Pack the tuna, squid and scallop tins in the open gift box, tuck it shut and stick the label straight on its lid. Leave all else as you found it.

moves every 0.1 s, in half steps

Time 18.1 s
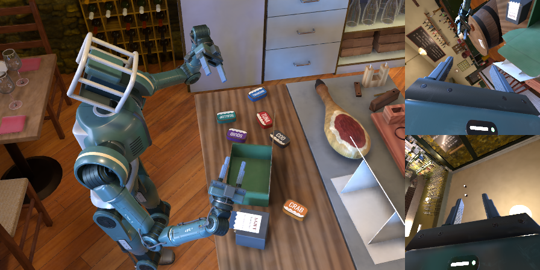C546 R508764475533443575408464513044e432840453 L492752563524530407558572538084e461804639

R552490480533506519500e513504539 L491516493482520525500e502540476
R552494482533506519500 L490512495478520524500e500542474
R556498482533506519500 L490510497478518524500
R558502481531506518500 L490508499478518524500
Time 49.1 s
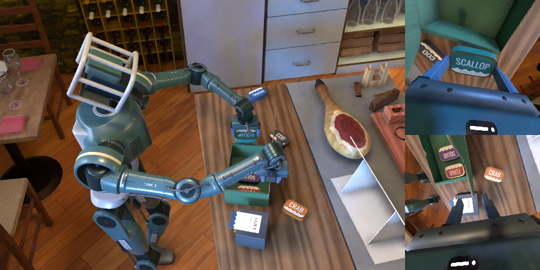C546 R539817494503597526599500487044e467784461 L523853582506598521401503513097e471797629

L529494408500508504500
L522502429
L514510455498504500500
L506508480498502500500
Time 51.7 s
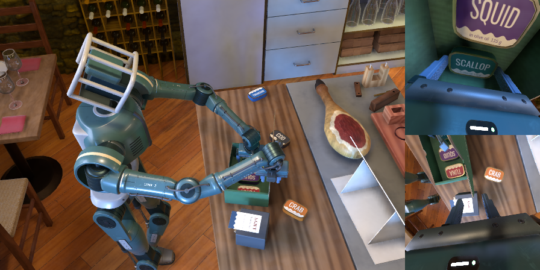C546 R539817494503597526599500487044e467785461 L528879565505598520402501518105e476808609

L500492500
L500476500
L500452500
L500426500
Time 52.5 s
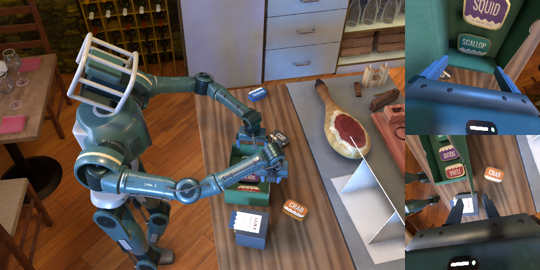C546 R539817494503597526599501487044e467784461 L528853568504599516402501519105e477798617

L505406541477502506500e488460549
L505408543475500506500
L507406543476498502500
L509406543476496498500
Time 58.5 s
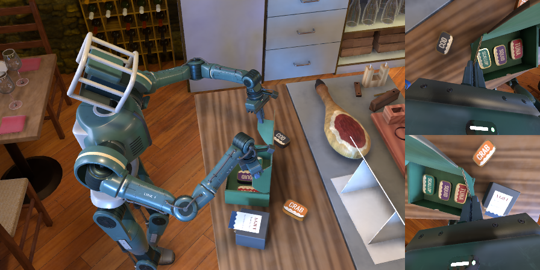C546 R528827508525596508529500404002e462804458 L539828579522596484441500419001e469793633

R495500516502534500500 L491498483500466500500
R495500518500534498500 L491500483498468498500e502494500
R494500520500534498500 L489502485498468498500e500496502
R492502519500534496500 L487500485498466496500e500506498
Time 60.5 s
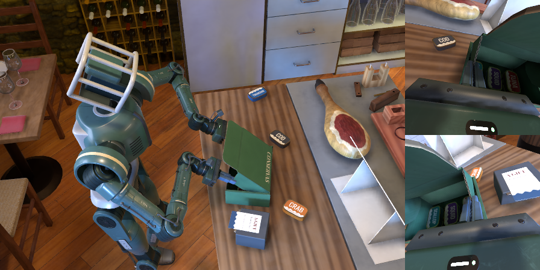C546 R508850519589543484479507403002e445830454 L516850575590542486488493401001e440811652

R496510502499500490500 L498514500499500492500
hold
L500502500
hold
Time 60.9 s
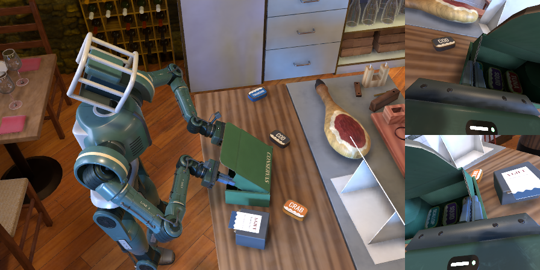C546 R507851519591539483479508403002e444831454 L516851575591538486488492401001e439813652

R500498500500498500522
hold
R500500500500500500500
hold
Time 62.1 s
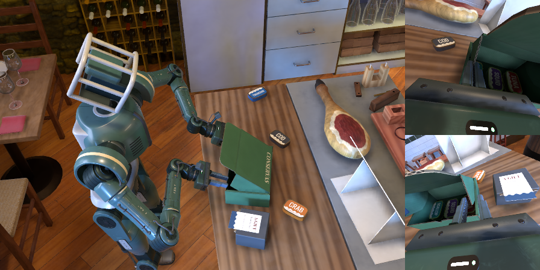C546 R500845515592538497494506400024e442828444 L516851575591538486488492401001e439813652

R508480499496464500500
R508480501494464498500
R508482501492464495500
R506484502491466493500
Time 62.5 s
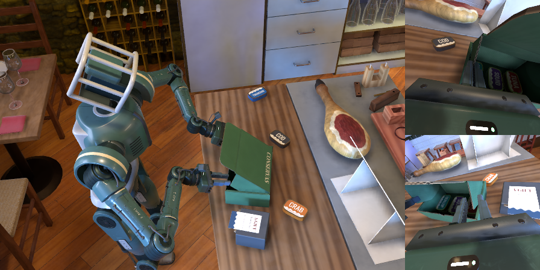C546 R501841515591536520521501402024e440820431 L516851575591538486488492401001e439813652

R506484500491466489500e489458457
R504486500489466487500e487460459
R502488502489468487500e487464463
R500488502489468485500
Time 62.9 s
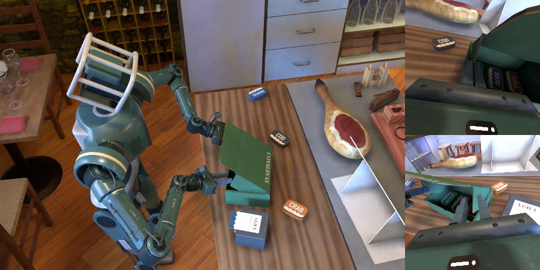C546 R502838515588531537541491409024e437811423 L516851575591538486488492401001e439813652

R500490500487470485500
R500490500487470483500
R500492502487470483500
R500492502487470483500
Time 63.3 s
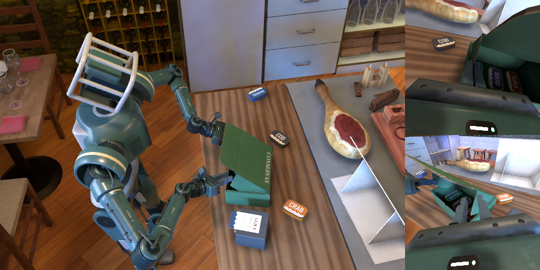C546 R502836516580525555560474424024e433806417 L516851575591538486488492401001e439813652

R498492502489470483500
R496492500489470483500
R496492500487470481500
R496490500489470481500
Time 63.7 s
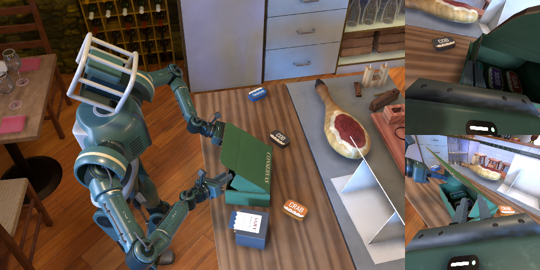C546 R501834516568521570571459443024e430803414 L516851575591538486488492401001e439813652

R496492500489470481500
R496492500489470481500
R494492500491470481500
R494490498493470481500
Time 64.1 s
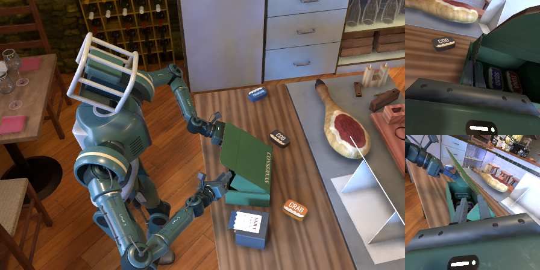C546 R500832516554518582575445463024e425806412 L516851575591538486488492401001e439813652

R492490495494470479500
R492488495496470478500e475550514
R491486493498470478500e483546517
R489484493504470478500
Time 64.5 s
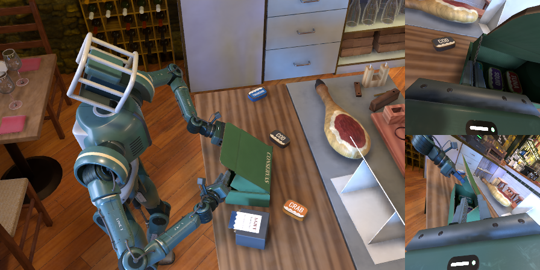C546 R498829514537513592571432481024e420816415 L516851575591538486488492401001e439813652

R489480491508472479500
R487478493510472479500
R486480495512474481500
R492484505511480485500
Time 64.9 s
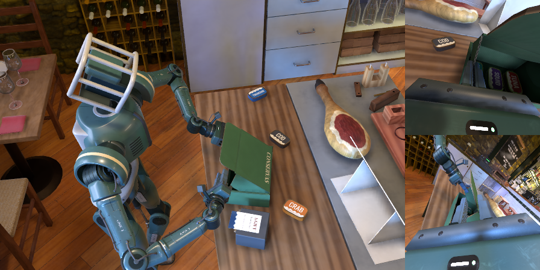C546 R495825512519502598563423489024e420822419 L516851575591538486488493401001e439813652

R497490518507488491500
R501494534502494496500
R504498546
R506500545
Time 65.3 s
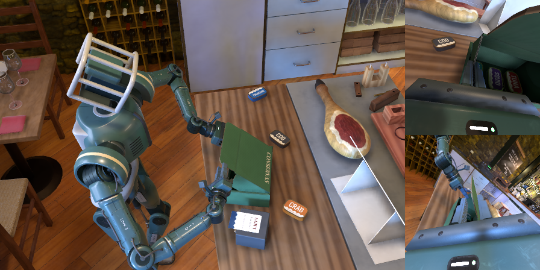C546 R495824519515499599561421490024e424825423 L516851575591538486488493401001e439813652

R505502533
R503500516
hold
hold
hold
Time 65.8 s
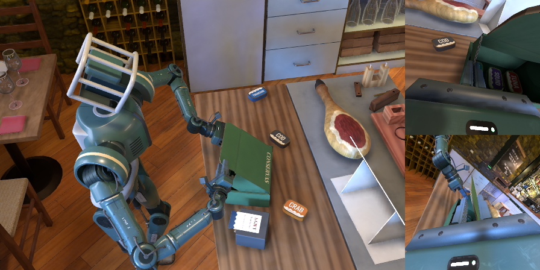C546 R496824523515500599561421490024e426826425 L516851575591538486488493401001e439813652

R500500500500500500476 L500502502500498500540
R500500500500500502500 L498502502500500500540
L486496503500500502540
R500502498 L473488508502504502540
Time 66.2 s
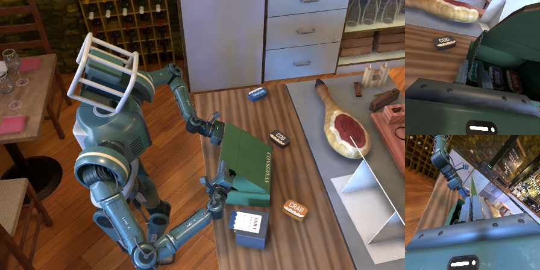C546 R496824523515500599562422490003e426825425 L514851575591539486487493401025e438813652

R498506500498500494500 L478488524508512505540
R496510500497500484500 L489494539511520509540
R492514501496500474500 L496498550513526511540
R492518501497500468500 L498500554515530513540
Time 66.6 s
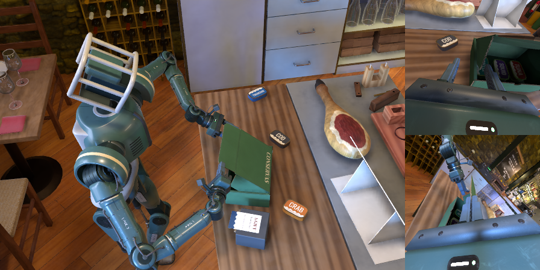C546 R495826523515500599550414492002e425827426 L511850584585546475472501404061e432801660

R494518502495500463500 L500496552517530513540
R494518502495500463500 L505490543515530513533
R496518500495500463500 L514482527515530513500
R496518500495500463500 L521474514515528511500
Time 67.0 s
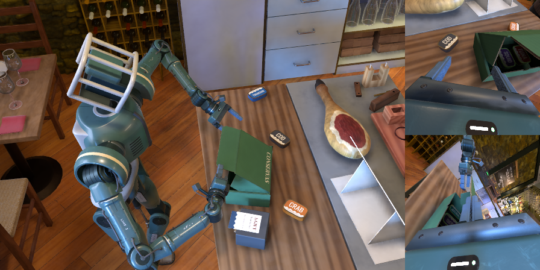C546 R493829524515499599529404495002e422831428 L513848592575556464453508412093e426788665

R498518500495502463500 L526468500513526511500
R500516500495502465500 L529466494513526511500e520486498
R500516500495502467500 L531464488515528511500
R502518500495500465500 L531460486515528511500
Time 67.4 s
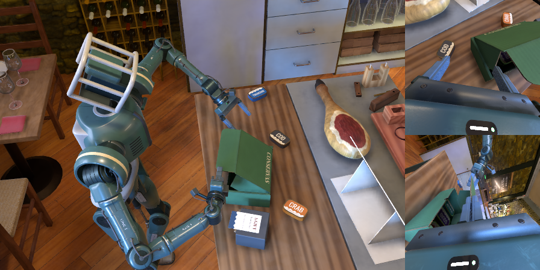C546 R493834524515500599501400499002e420834430 L520839591561566457434514426099e430785664

R502520500495500461500 L531460484515530513500
R502520500495502461500 L531460484515532513500
R504518500495502463500 L526464480515532513500
R506518500495502461500 L520470474517532513500
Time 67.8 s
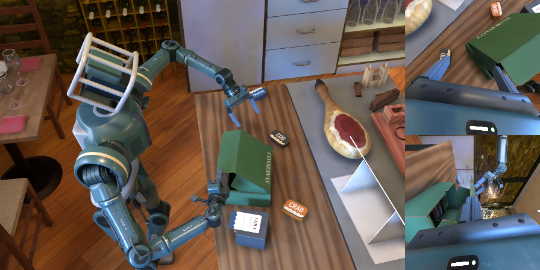C546 R494838523515500599474403503002e419837433 L526831587544576453417515445099e440785660

R506518500495500461500 L513478467517532513500
R508518501495500461500 L507484460515530513500
R508516499495502461500 L500492454515530511500
R510516499495502463500 L494498449515530511500
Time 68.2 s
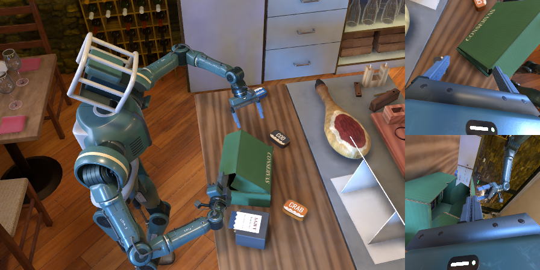C546 R495842523515500599449414507002e419839437 L527828578526585455406512468099e453785652

R510514499495500463500 L490504445515530513500e556492456
R512514499495500461500 L487506443517530513500
R512514499495500461500 L485508441517530511500
R512512499495500461500 L485508443515530511500
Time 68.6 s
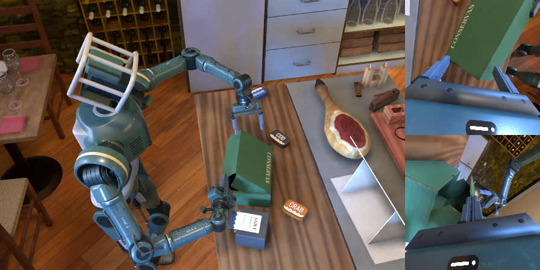C546 R498845523515500599430429510002e420841441 L524830567511592461401507489099e464784642

R514512499495502461500 L487508443515530513500
R516510499495502461500 L487508441515530513500
R514510499497500466500 L487520441515526511500
R512506499496500472500 L488540445511520509500
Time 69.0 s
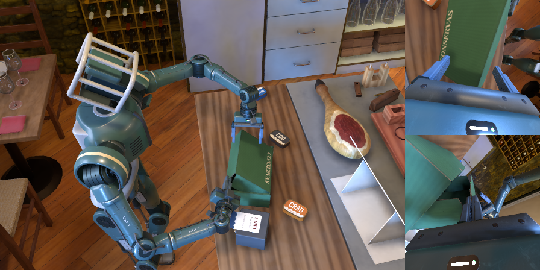C546 R501847522515500599413452513002e421842444 L520833553494596473401497513099e474784628

R508504499497500482500 L490550455506512504500
R504500500499500490500 L492548471502506502500
L497534486e505508488
hold
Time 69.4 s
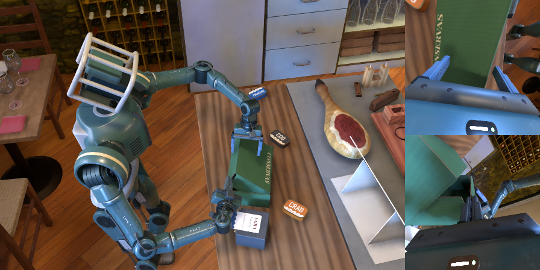C546 R502848522515500599410458514002e422843445 L519842547491596475402495517099e477788621

L500502498
hold
R500500500
L496506498500500498500
L490516495500500494500
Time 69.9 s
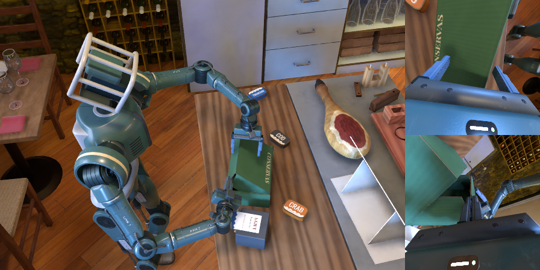C546 R502847522515500599410458514002e422843445 L519842547491596475402495517099e477788621

L491522493500500498500
L494518496502502504500
L500514498501502508500
L504508498501500510500
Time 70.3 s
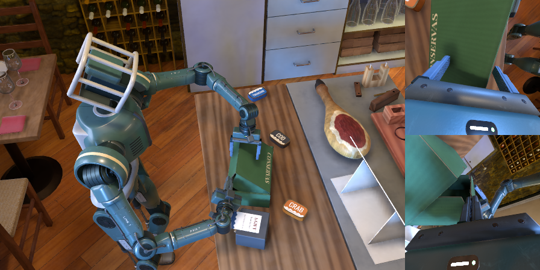C546 R502848522515500599410458514002e422843445 L517846546490596476402494518099e477789620

L502508498501500510500
hold
hold
R498498498500500500511
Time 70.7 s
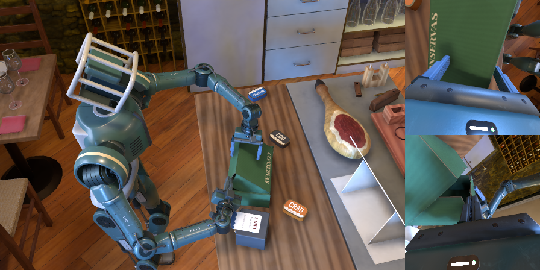C546 R502848522515500599410458514002e422843445 L518846546487596476402491518099e478790618

R495496492
R494496479
R493496465
R493498457
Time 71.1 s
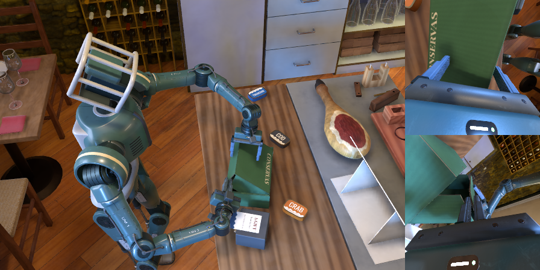C546 R500847519515500599410458514012e420842443 L518846545486596476402491518099e478790618

R497504462 L502508504
R500502478
hold
hold
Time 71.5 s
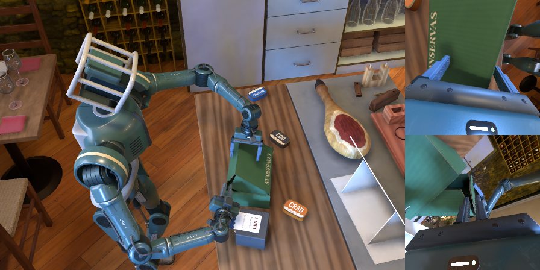C546 R500847513515500599410458514013e419841440 L517846545486596476402491518099e478790618

hold
hold
hold
R502502502
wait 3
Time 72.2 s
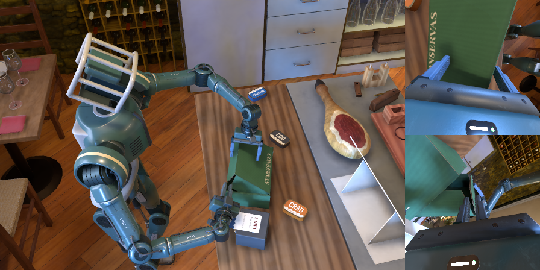C546 R500847514515500599410458514013e419842440 L517846545486596476402491518099e478790618

R499502490502504502517 L506506502502500504484
R498502478506510506500 L508504499501500508500
R498500476509518511500 L506502496503500510500
R495498482513524515500 L502502496
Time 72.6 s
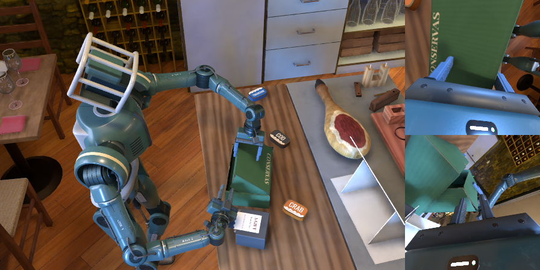C546 R499847510525496597415452520030e414843439 L519846545483596477402487518084e479790616

R495500486515526517500 L498508496500500502500
R497500488515528517500 L494514498498500494500
R499502490515528517500 L492522499499500488500
R499502490517528517500 L490526499497500486500
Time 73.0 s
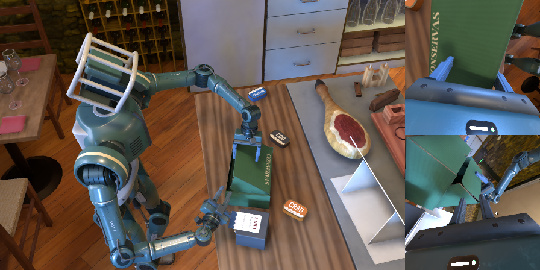C546 R498847507545490589427439530030e402846439 L518848545490597476402494518084e478790618

R499502488517528519500 L490526499497500486500
R499504486517528519500 L490528499497500486500
R499504486517526519500 L492528499497500484500
R499504486517526519500 L492528501497500484500
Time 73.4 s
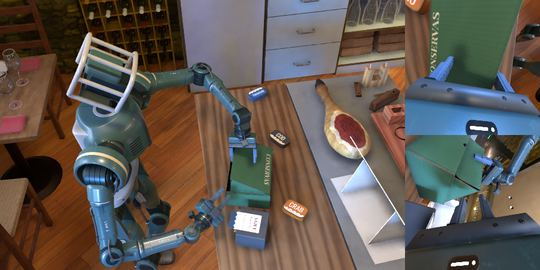C546 R498848504564487576443425535030e392848442 L516852545504596473402509517084e475792624

R499506484517526519500 L494526502499500488500
R499506482517526519500 L496522502499500492500
R499506482516526521500
R499508482516526521500
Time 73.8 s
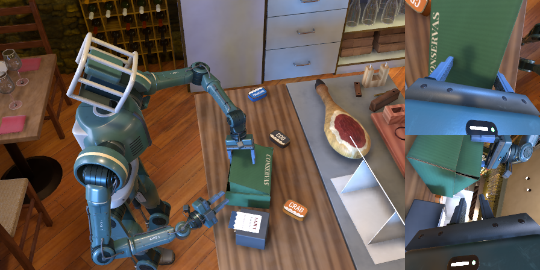C546 R497849501577489562460415534030e383849444 L516855545511595472403516517084e473794627

R499508482517524519500
R498506480517524519500
R496506478516526521500
R494508475516526521500
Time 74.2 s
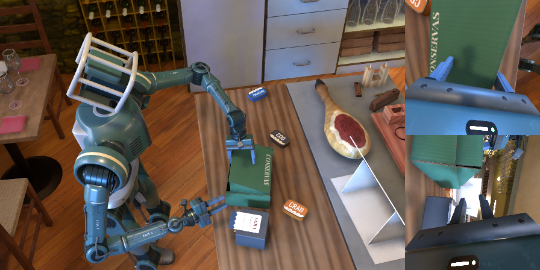C546 R496851495590495543482405527030e377849447 L516855545511595472403516517084e473794627

R494508475516524521500
R494508475516524521500
R494508475516526521500
R492506473516526521500
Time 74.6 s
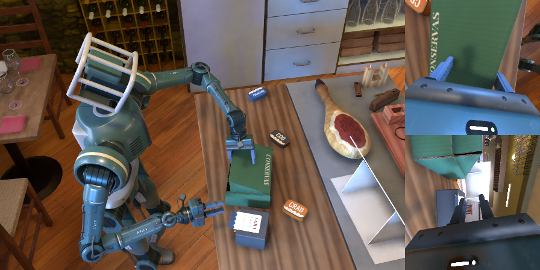C546 R494852490597506525501401516030e372848447 L516855545511595472403516517084e473794627

R490508471518524522500
R490508471516524521500
R490508471516524521500
R490508475515522519500
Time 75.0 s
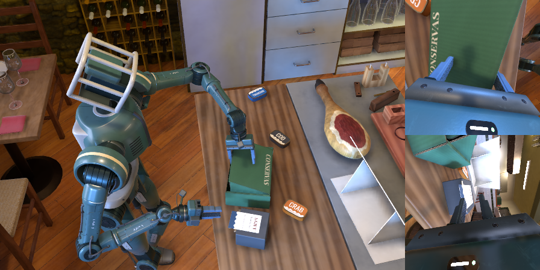C546 R492854484598519510519402501030e370847447 L516855545511595472403516517084e473794627

R492506479511518515500
R495504486509512511500
R499502492506506506500
R500500498
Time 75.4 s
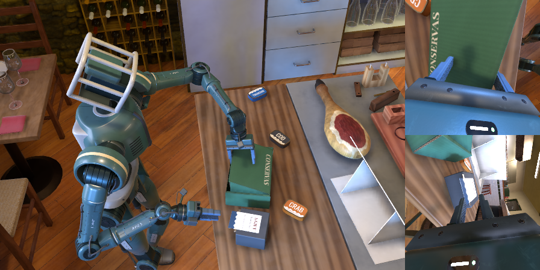C546 R490854481597525503525403494030e369847448 L516855545511595472403516517084e473794627

hold
hold
R514514501 L494508500501500508522
R526528502 L490508499503500514500
R536536505 L486514501504500522500e509498483
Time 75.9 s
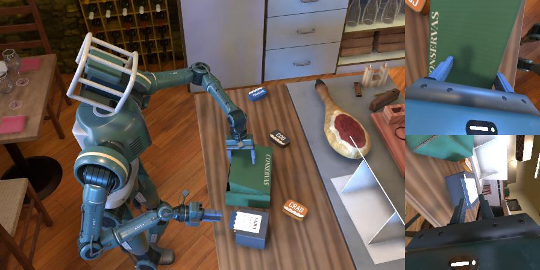C546 R493857481597525503525403494030e371848450 L515855545508596472402513517084e474794626

R540538505 L484518501504500526500e512502477
R540530503 L484526501504502526500e510508477
R536518503 L484536501502502526500
R532512503500500500500 L492536499502500522500
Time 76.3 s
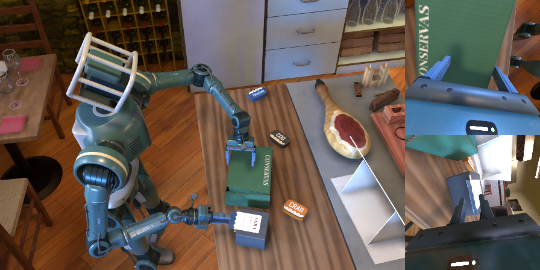C546 R501863482597525503525403494030e378851453 L513858545495597474402500518100e475794623

R526508502 L498522498501500514500
R516502501 L498512500501500508500
L498504500
L500490500
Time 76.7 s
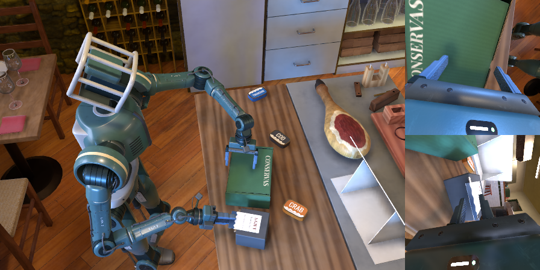C546 R505864482597524503525403494030e381852454 L513860545490596475402494517106e476795620

L504474500500496502500
L516460503498488500500
L525460508498480500500
L535468509496474498500
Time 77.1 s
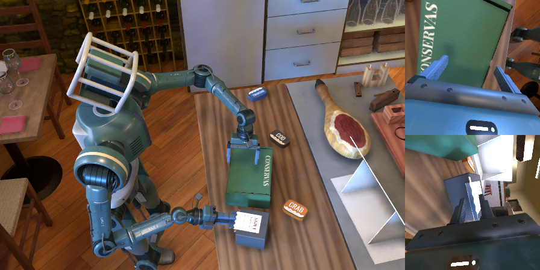C546 R505864482597525503525403494030e381852454 L515854546491596474401494511106e476793621

L540478507496470496500
L538484505494468496500
L536484501493468493500
L536482501493468491500
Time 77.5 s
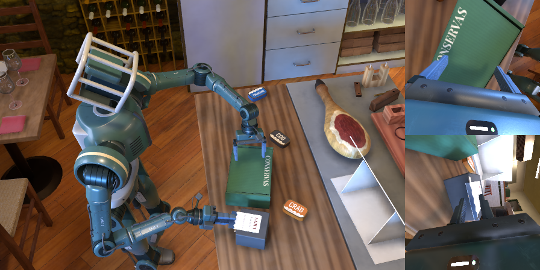C546 R505864482597525503525403494030e381852454 L524849547502595469401497486106e476792623

L536480501493470491500e500490506
L538476501493470493500e502486502
L540476501492472495500
L532478501494478498500
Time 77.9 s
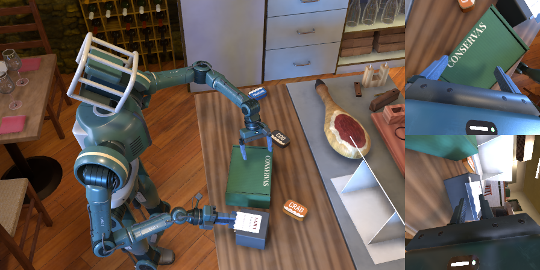C546 R505864482597525503525403494030e381852454 L533844547513593465407500464106e476790623

L522486502496486500500
L512492501
hold
hold
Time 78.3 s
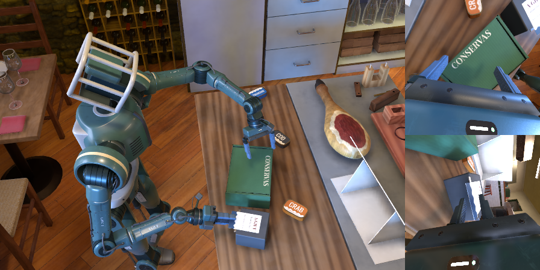C546 R505864482597525503525403494030e381852454 L536842547516592464409499458106e476789623

hold
hold
L500500500500498500500
R498500498
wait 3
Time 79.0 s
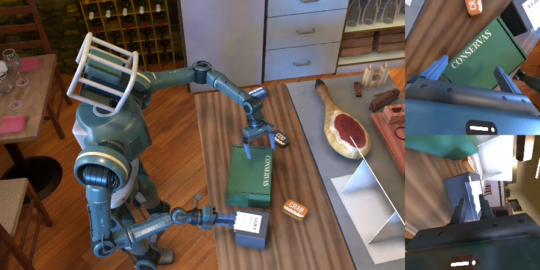C546 R505864482597525503525403494030e381852454 L536842547516592465409499457106e476789623

R500500500500500500470 L500502500500500500460
L500502500500500500460
L500500500500500500460
L500500500500500500460
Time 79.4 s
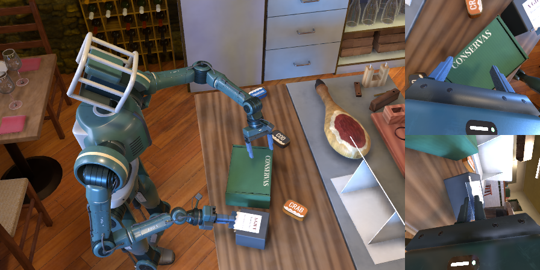C546 R505864482597525503525403494006e381852454 L536842547516592465409499457081e476789623

L500500500500500500460
L500500500500500500460
L502502500500500500460
L502502500500500500460
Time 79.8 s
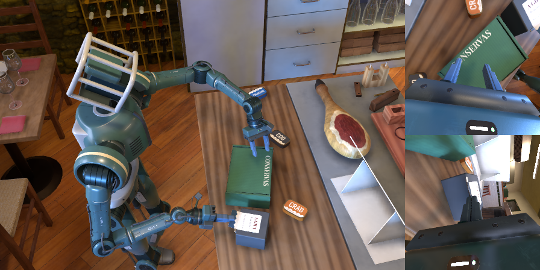C546 R505862482597523503523403495000e381852454 L535842547516592465409499457049e476789623

L502500500500500500460
L500500498500500500460
L500500498
hold
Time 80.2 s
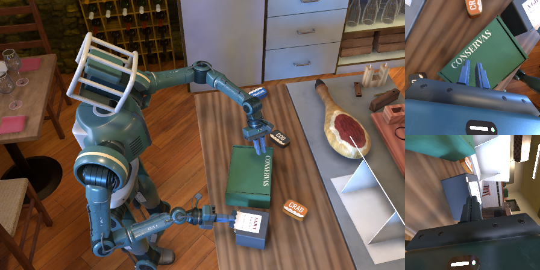C546 R505862482597522503522403495000e380852454 L535842547516592464410499457009e476789623

hold
hold
hold
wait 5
R498504502
